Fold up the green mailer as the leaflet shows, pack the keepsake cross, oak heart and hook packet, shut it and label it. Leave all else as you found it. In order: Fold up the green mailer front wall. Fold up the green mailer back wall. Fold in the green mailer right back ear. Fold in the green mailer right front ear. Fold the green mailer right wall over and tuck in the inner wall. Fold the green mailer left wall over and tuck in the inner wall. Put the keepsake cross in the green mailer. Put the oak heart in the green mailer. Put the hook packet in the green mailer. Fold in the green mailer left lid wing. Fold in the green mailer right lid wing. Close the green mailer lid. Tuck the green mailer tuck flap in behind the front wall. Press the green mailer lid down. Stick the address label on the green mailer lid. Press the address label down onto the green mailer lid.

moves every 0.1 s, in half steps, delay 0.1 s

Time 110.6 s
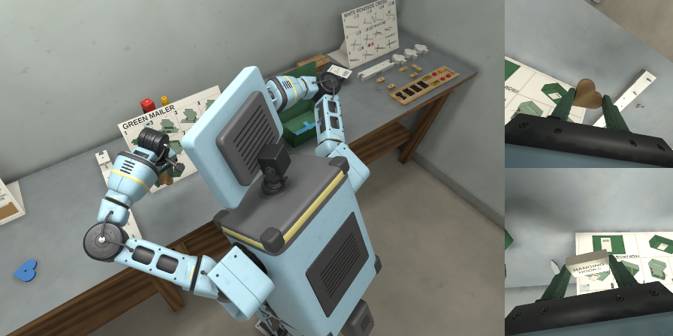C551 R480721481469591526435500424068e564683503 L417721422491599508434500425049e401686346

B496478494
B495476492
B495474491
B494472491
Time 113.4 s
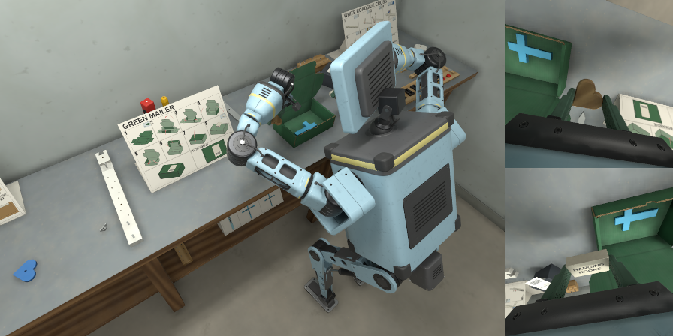C551 R593721543475591532420500440068e680683546 L519721499493599509420500441049e487686428

B497484495
B497486495
B498489496
B499492498
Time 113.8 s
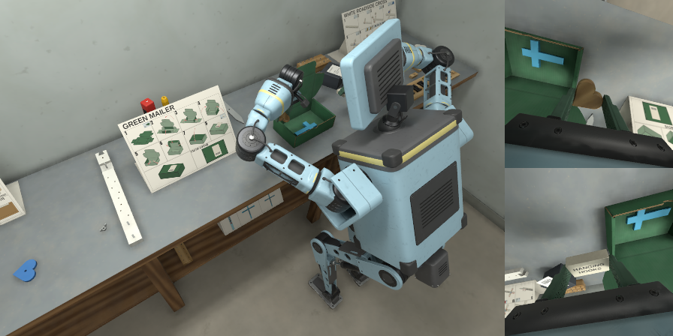C551 R602721547476591533419500442068e688683548 L526721504493599510419500442049e494686433

hold
B499499499
hold
hold
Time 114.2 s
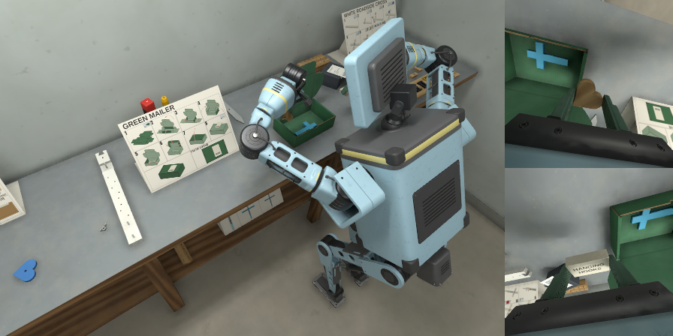C551 R604721548476591533419500442068e691683549 L529721505493599510418500442049e496686435

hold
hold
hold
hold
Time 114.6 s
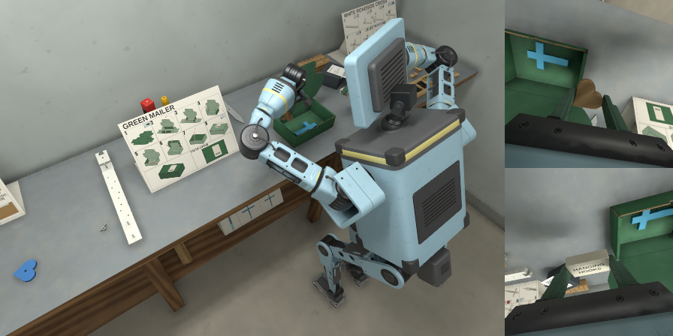C551 R604721548476591533419500442068e691683549 L529721505493599510418500442049e496686435

L517514532
L535530564
L541542575
L537546570499502498500
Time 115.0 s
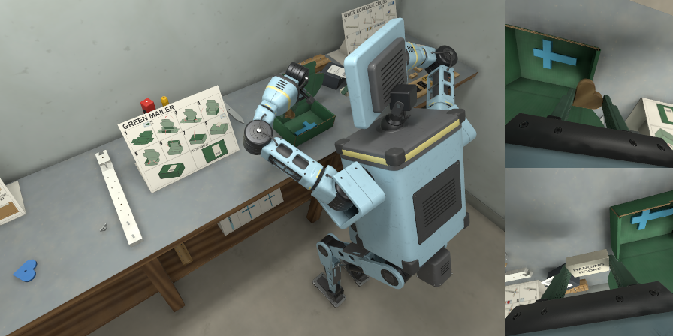C551 R605721548476591533418500442068e691683549 L534725514493599509418500442049e499688441

L529562554
L519576538
L510586522
L503590509
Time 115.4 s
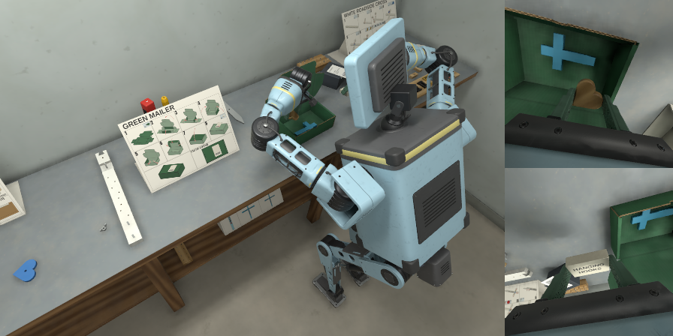C551 R605721548476591533419500442068e691683549 L539739524494599509418500443049e505694452

L499580503
L498564501
L500546500e497514497
L500532500500500500514e501508502
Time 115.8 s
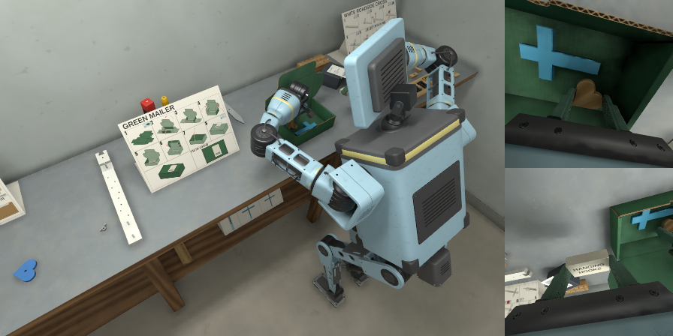C551 R604721548476591533419500442068e691683549 L539755525494599509418500443049e505703453

L500516500
hold
hold
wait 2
L500494500
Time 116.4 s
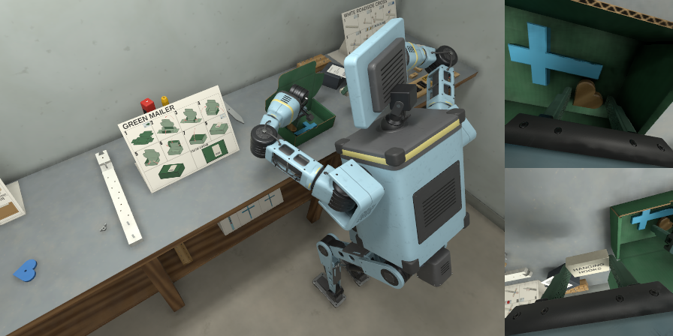C551 R605721548476591533419500442068e691683549 L539758525494599509418500443063e505704453

L498466501
R493500498 L500432500
R460506495 L501408497
R425512492 L501400491500498500500
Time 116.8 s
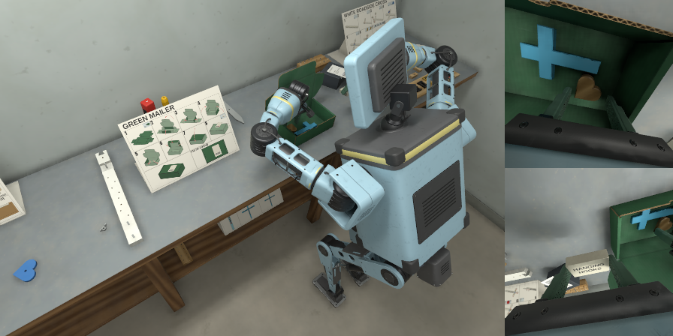C551 R604721548476591533419500442068e691683549 L539751525494599509418500443063e505700453

R406514490 L483414470499488496500
R403514489 L467430446499478492500
R404512486e406492498 L456444433501472489500
R404514486e404490491 L451450432498470488500
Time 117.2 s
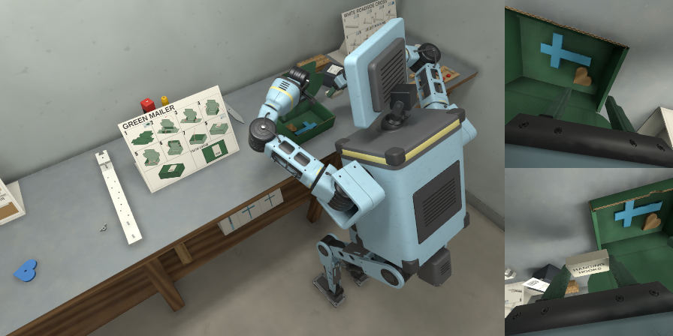C551 R586723545477592533418500442068e672681551 L536732519496600509423503436063e502692447

R406518490 L444458435498472488500
R413528492 L440466436499472490500
R430552494 L436470435499472490500
R453572497 L441472440501472489497e473494427
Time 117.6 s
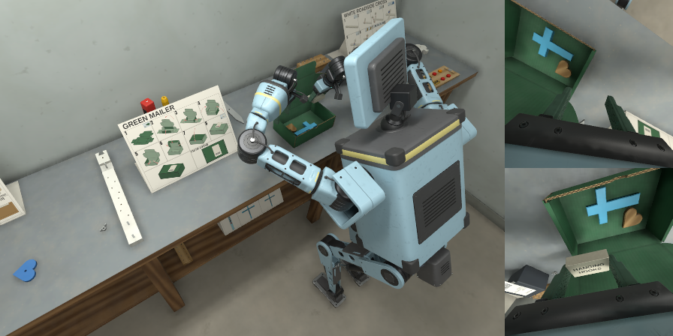C551 R566728543477592533418500442068e652681548 L524723504503600508439508421063e493690432

R477588500 L464478464501468489500
R492592503 L489484491501466489496
R499584504 L499488504500464487500
R499566503 L500486506500464487500
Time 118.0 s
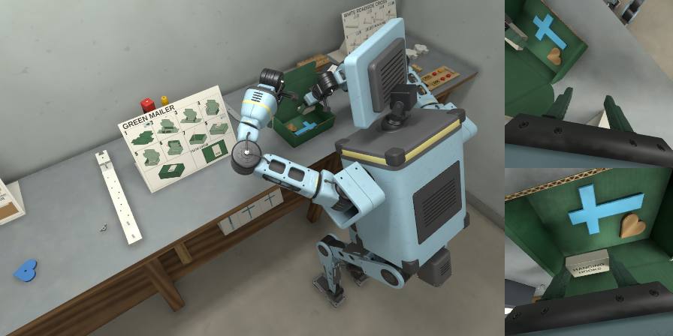C551 R559746542476591533418500442068e645690549 L516718496509599511460513409058e490690421

R500548500 L501486504501464489500
R500532500500500500516 L502486506502466489496
R500518500 L502486506502466489500
L500486506501464489497
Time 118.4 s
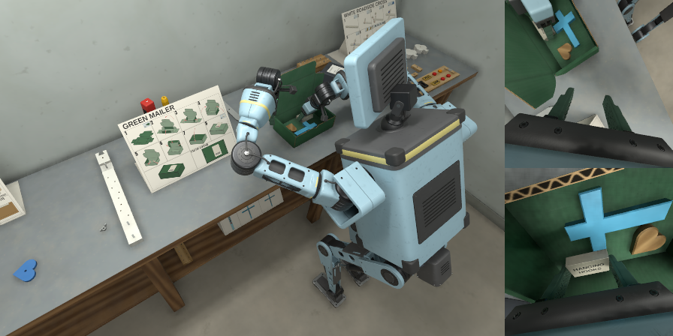C551 R559757543476591533419500442073e644696549 L516715497514598515487517402054e489689420

L499486504501464489500
L499486504502464489500
L499488504502464489500e499490484
Re499492498 L499488504501468489500e500488487
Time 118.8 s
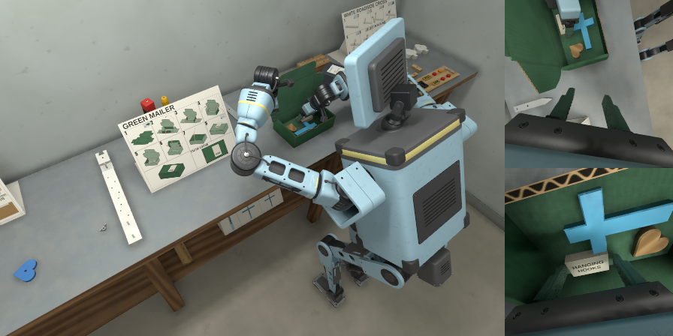C551 R559758543476591533419500442084e644696549 L516712498518596520516517403051e489689418

L501492504500480494500e500496494
L501498502501494497497
L500502500500500500497
L500500500500500500500
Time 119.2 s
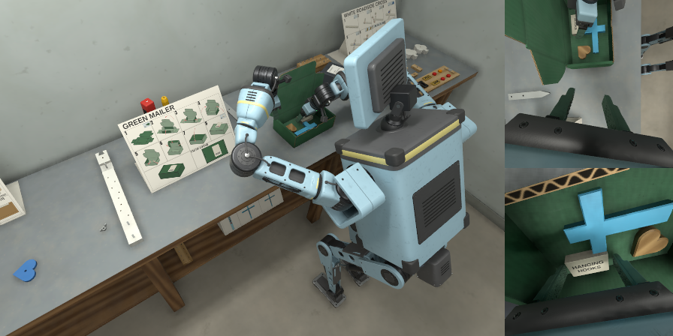C551 R559758543476591533419500442084e644696549 L516710499519595524531517407049e489687416

L500500500
hold
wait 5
R509504489489500491500 L472492535501490497500
R518506477475500481500 L446484569502482495497
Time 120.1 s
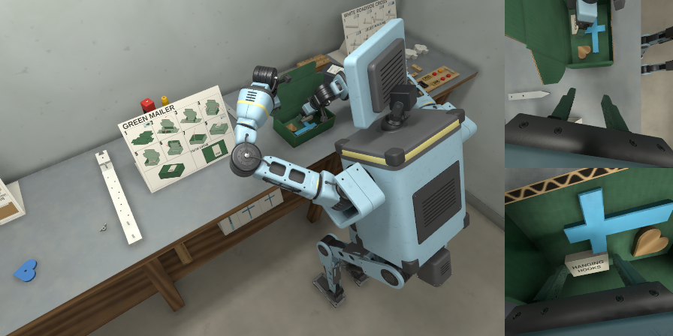C551 R559758543476591533418500442084e644696549 L516710499519595524531517407048e489687416

R519506475469500479500 L439488587502478493500
R517508475469500479500 L442494590502476493500
R511512482469498479500 L449504592502476495500
R504516492470498481500 L463518589502478495500
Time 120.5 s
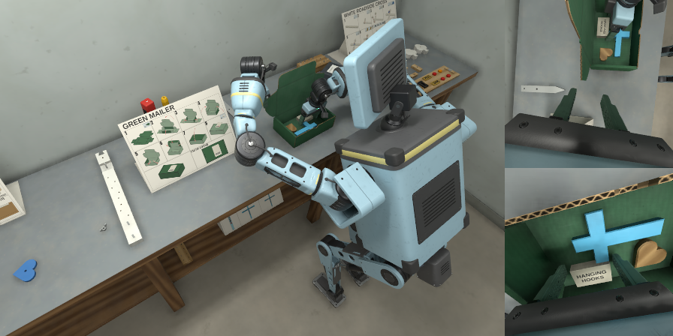C551 R563759538491599514418500442084e642697549 L504708515521594527546515413045e493686429

R500520500472500480500 L501540578503484497500
R500520500475500481500 L538552555
R500522500483500489500 L544536510504498499500e490512491
L532514470506500492510
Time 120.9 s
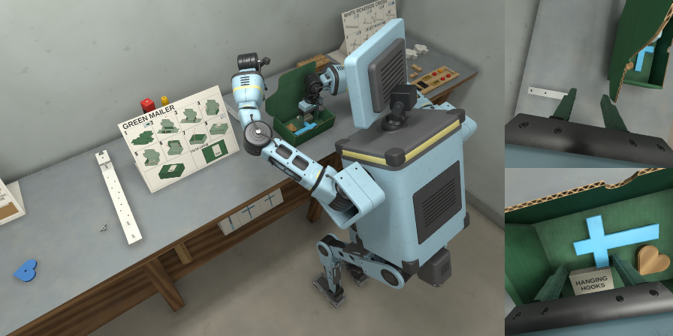C551 R563760537505600493419500442083e637701547 L503715531520593531556515419045e499689441

L524502460509502482500
L526504470509504471521
L533504486507504466500
L541504496507504464511
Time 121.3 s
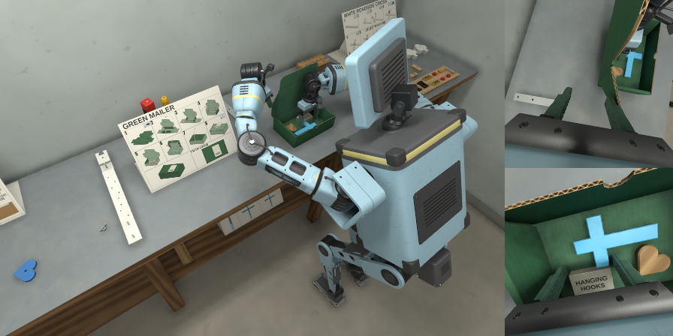C551 R563760537507599491419500442083e636701547 L510717525531588536557513419069e493693432

L549502513509504465500
L550504523511504464491
L548502528514502466500
L541504528514500468478
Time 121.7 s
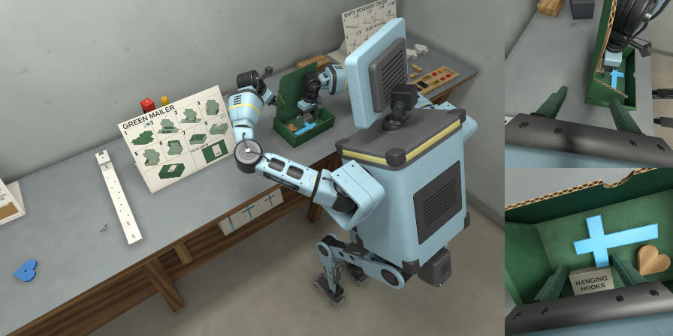C551 R563760537507599491419500442083e636701547 L520717526553574541557504418070e491701431

L539502527516500471500
L535502528515500476469
L526504527512500481500
L519508523508500487500
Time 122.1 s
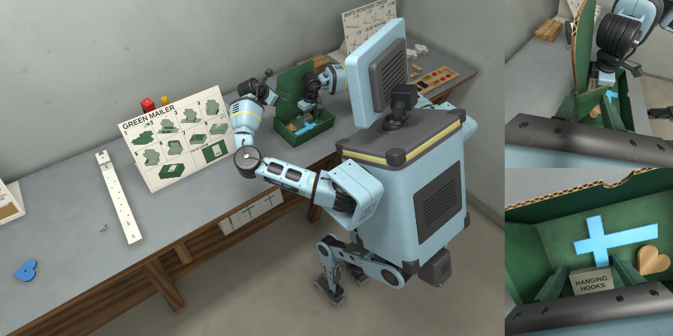C551 R563760537507599491419500442083e636701547 L528717532567556548557501418035e492709432

L509508514504500494497
L503504508
hold
L499502503500498500490
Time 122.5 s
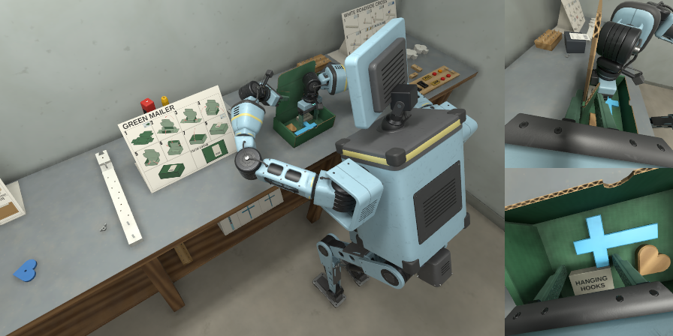C551 R563760537507599491419500442083e636701547 L531718535571550550557502418023e493712433

L499502503500498500490
L497502503500500500487
hold
hold
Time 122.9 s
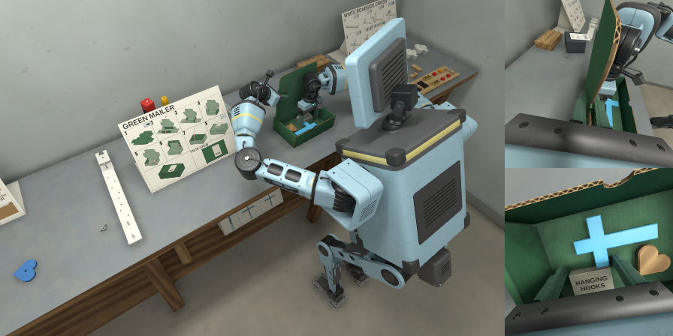C551 R563760537507599491419500442083e636701547 L531718535571550550557501418009e493713433

hold
R501486502503500503500
R501448502509500508500
R500408500514502510500
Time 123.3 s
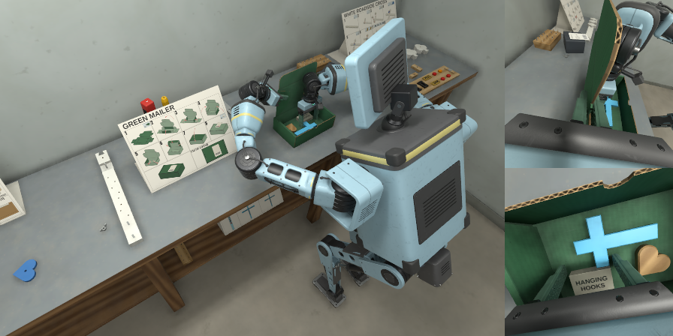C551 R563759537506599492419500441084e636701547 L531718535571550550557501418009e493712434

R502396499513504508500
R511418509504516507500e523452500
R523446518496528506497 L500502500
R527458523491534505500
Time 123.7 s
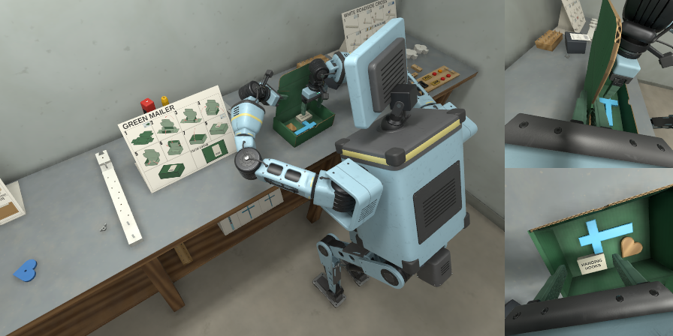C551 R564740537499600499416499446084e641690547 L531718535570550551557502418008e493712433

R527458523491536505494
R527456523491536505500
R527456523491536505495
R527458523491536505500
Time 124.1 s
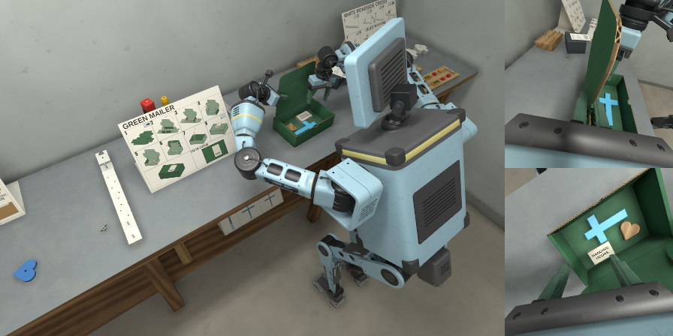C551 R570731542494600494405493470075e649687549 L531718535570550550557502418008e492712433

R527458523491536505494
R527458523491536505500
R525458523492534507495
R525458523492534507500
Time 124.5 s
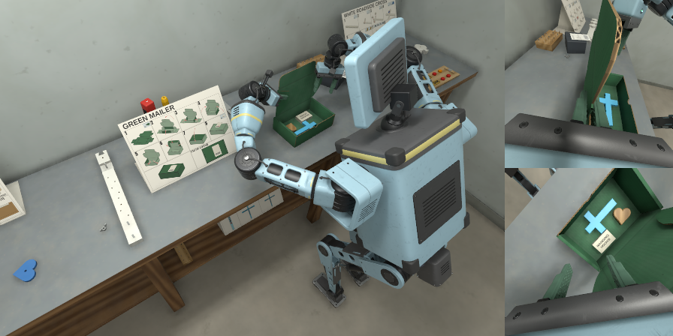C551 R576721547488599490401488498064e657684550 L531718535570550550557502418008e492713433

R527456524491536505494e533478497
R526458525491536505500
R524458526493536504494
R517458530493534504500
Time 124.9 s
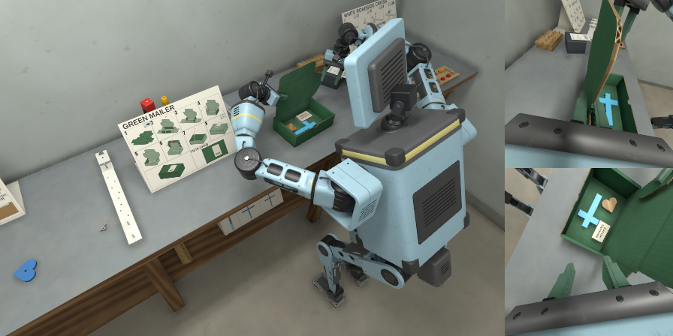C551 R581712552481597488405484525053e665680550 L531718535570550550557502418008e492713433

R509460537491536505500
R497470541491536505500
R483478544491534505500
R471486546491534505500
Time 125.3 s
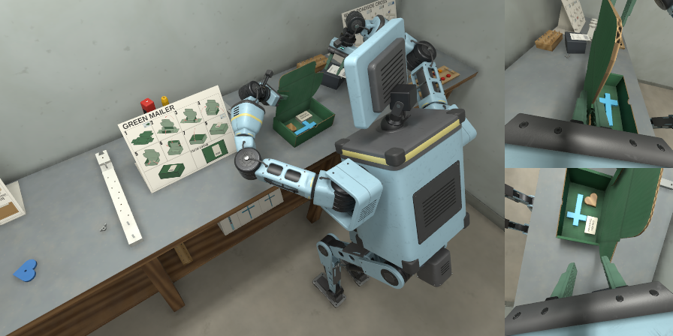C551 R583703560474596488416483551047e667678549 L531718535571550550557502418008e492713433

R465492546494536506500
R462498545494536506500
R461504545493534504500
R463516540495524504500
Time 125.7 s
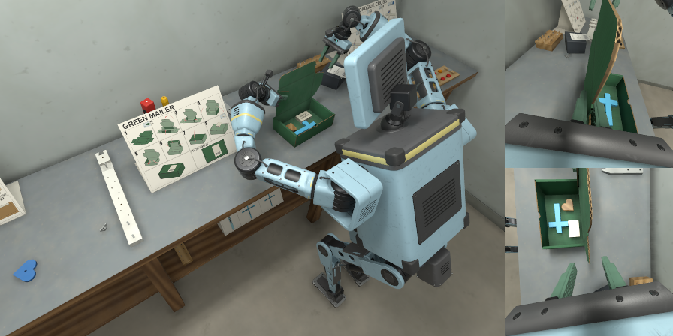C551 R576701570467594490433484572047e661677549 L531718535571550550557502418008e492713433

R469528532499512503500
R481542519
R490552508500502500500
R496556501e515518507
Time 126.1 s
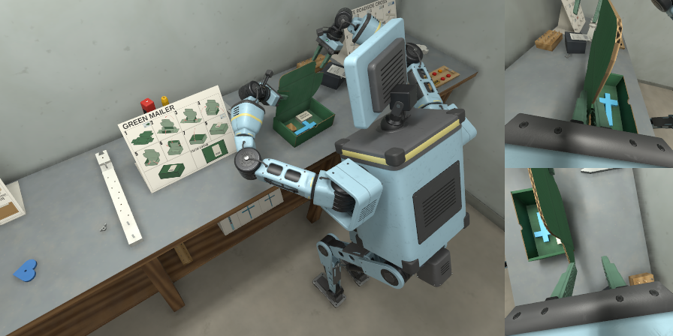C551 R569707577464593492442485580047e654680548 L531718535571550550557502418008e492713433

R502552493501500502500e525518511
R518532479499498504500
R531512466494498508508
R531504462486498513500
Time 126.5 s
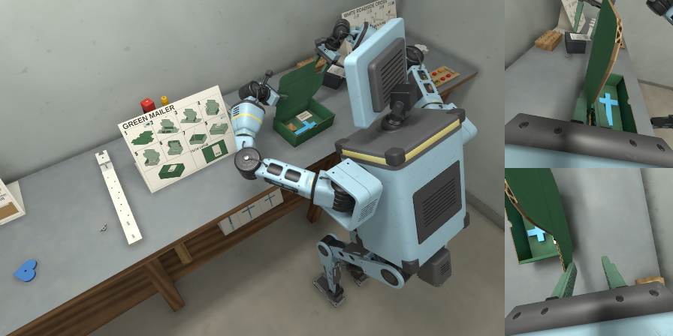C551 R570717575463593492442484580047e660684551 L531718535571550550557502418008e492713433

R521504461477496519516
R505504458476494521500 L498502501505494502500
R493504449478494522517 L501502496511494507500
R481506443484494527500 L506504487519494512500
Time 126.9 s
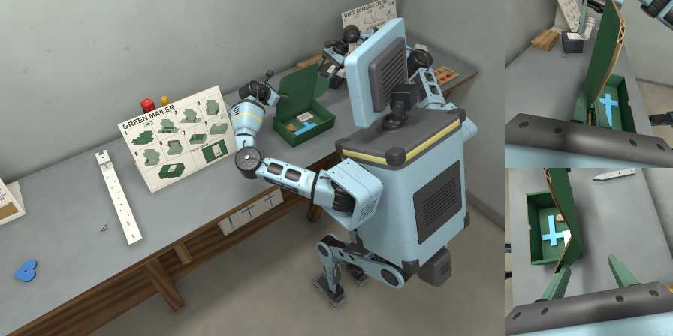C551 R575718566452585479443488581070e671690553 L532718534572550549555503416009e493713433

R473510446491494529505 L509506482525494517500
R473512452498496530500 L512508479530494519500e481506450
R478512459502496529500e530526500 L514510478530496519500e482506449
R486514467505496521500 L518514477531500521500
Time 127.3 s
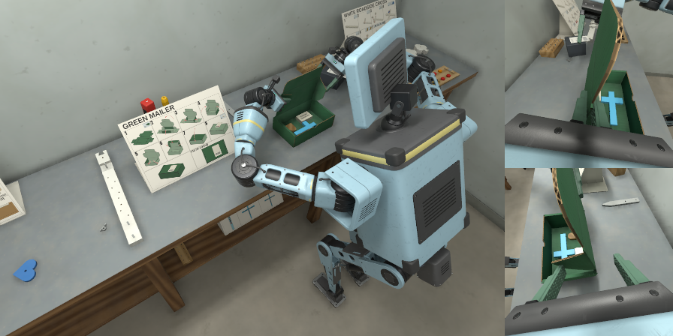C551 R570720555437572471443482580088e678698554 L534719531564549559556523420009e489714425

R493516473508498512500 L518516477531502521500
R501522478509500508500 L518518477531502521500
R507524483506502506500 L516520478530500519500
R512528485503502503500 L516522478530500519500
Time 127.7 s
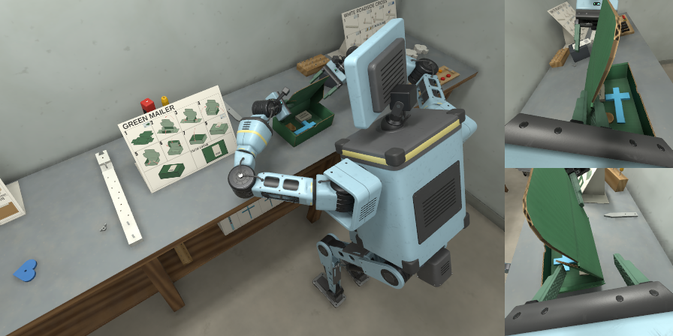C551 R569723549429566473444471578088e683701554 L537721526556543570550550429008e487717415

R513530489 L516522478528502520500
R513532494501500497500 L512522481528502520500
R520528497502500495500 L511520483525500517500
R547508507503504490500 L507514489514500510500
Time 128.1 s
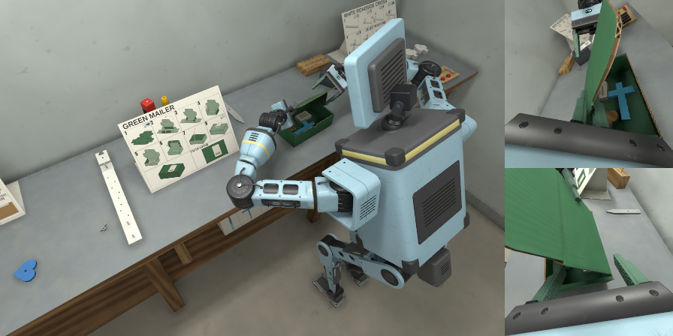C551 R572730546429566475444469577088e687703553 L540725522550535579540571443008e486721407

R570480514503506484478
R560444509506506481500 L502502499
R532418495511506482460e500442494 L502502499500500500500
R507406478512506481473e475426496
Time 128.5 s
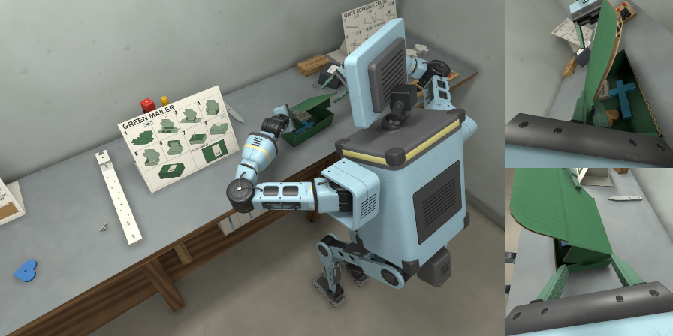C551 R583726548435573480444472578072e694700551 L541727521549532581537577447008e486722405

R493414467511506482476
R484444459509506484500
R476472455509504489489
R473486452505502490500
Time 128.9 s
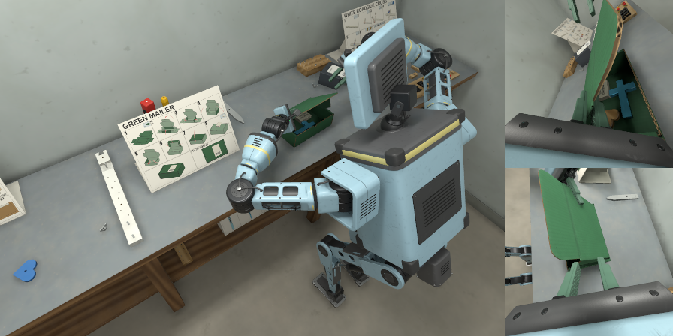C551 R583709542444582489444472578033e687686550 L541727521548532581537577448008e486722405

R472486448506502492478
R460492433506502492500
R446498417506502494500
R436506418503502497500e421462487
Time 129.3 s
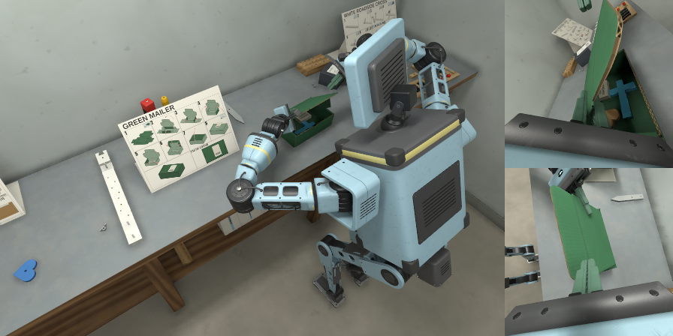C551 R576706529450586494444473578000e676678549 L541727521548532581537577448008e486722405

R436510431e423470484
R460506463e454486490
R487502487
hold
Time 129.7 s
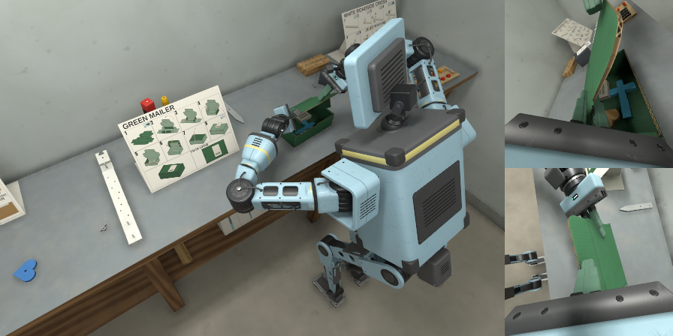C551 R565707515451587496444472578000e662672547 L541727521549532581537577448008e486722405

hold
R494518483500494500500 L502504499503500501500
R489536468500490500500 L501506497505500502500
R491552467500492500500 L501504497
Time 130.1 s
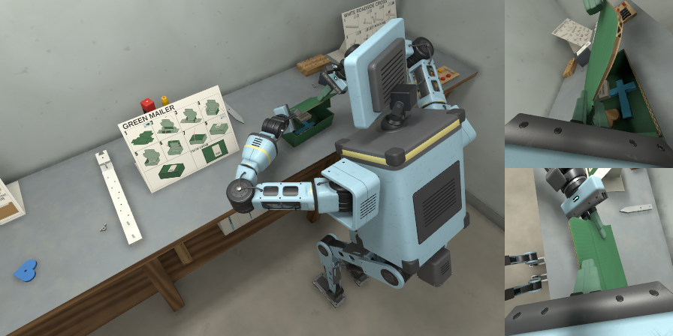C551 R564709514451587495443472577000e661673547 L541727520548532582536577448008e486722405

R493558475 L500500500500500500500
R492560490
R490556501
R487550513e494520506 L503496503501498497500
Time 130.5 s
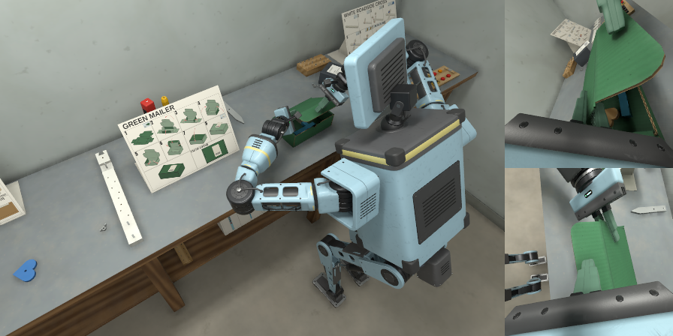C551 R563719509451587494440472575000e658677548 L541729520548532582534579449009e486722404

R484544516 L504498501504500501500
R485544518 L508502497510500503500
R486544515500500500500 L511506494513500506500e499500490
R491542510 L512512492518502509500e502508489
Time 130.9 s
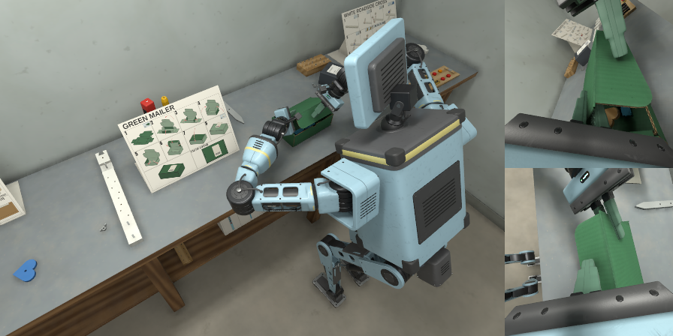C551 R561728511451587493440472575000e656681549 L541729520547530583532582452009e486723403

R495540504 L512514492521502512500e503518484
R500536500 L513516489522502514500
R501532497 L513516489521502512500
R502524495 L512516492518504511500
